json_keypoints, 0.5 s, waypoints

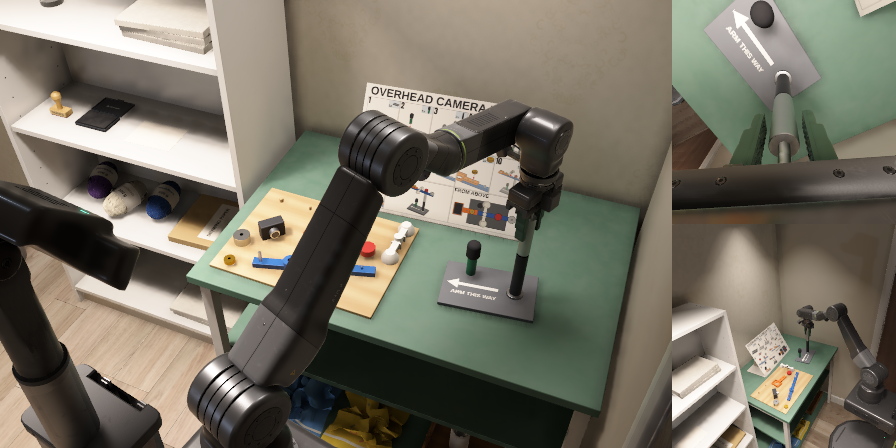R 692 -205 201, 1 -1 -100, 97 -23 1, 36. Camera -343 -483 1143, 60 43 -67, 56 -83 -3
{"arm": {"points": [690.8, -204.3, 321.0, 664.5, -198.5, 200.7, 718.9, -211.6, 201.2]}}

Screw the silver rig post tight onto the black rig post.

{"arm": {"points": [691.2, -205.0, 321.3, 673.4, -226.0, 201.2, 711.1, -184.6, 201.4]}}
